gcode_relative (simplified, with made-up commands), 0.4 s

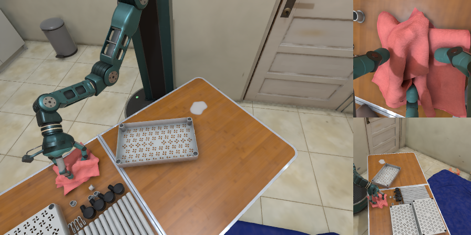R 696 -140 722, 32 12 -94, -84 -43 -34, 68, tips 0 -43 152, 37 21 153, -36 21 153. Camera 904 305 1394, -58 -11 -81, -14 99 -3

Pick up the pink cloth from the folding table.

G91 G1 X0.5 Y0.1 Z-13.7 A0.0 B0.0 C0.0 S68.0
